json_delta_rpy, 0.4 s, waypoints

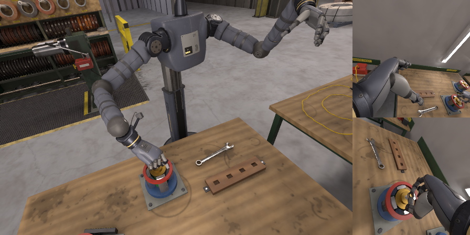R 473 -514 151, -1 0 -100, 86 50 -1, 6, tips 18 33 106, 19 62 108, 6 45 62, -10 43 56, -22 42 51. L 616 96 516, -4 -80 -59, -100 7 -2, 96, tips 15 12 123, 21 -106 124, 4 -106 125, -13 -107 122, -28 -104 102. Camera 886 -656 722, -65 42 -63, 61 79 -10

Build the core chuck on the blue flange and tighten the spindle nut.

{"right": {"position": {"x": 0.1, "y": -1.0, "z": -4.7}, "rotation": {"roll": 0.5, "pitch": 0.0, "yaw": -0.1}, "grip": 0.00, "thumb": {"thumb_x": 0.6, "thumb_y": 7.0, "thumb_z": -3.2}, "index": {"index_x": 0.9, "index_y": -7.6, "index_z": -3.5}, "middle": {"middle_x": 0.0, "middle_y": 0.0, "middle_z": -0.1}, "ring": {"ring_x": -0.1, "ring_y": 0.3, "ring_z": -0.2}, "little": {"little_x": 0.4, "little_y": 0.0, "little_z": 0.1}}, "left": {"position": {"x": -0.2, "y": 0.0, "z": 0.1}}}
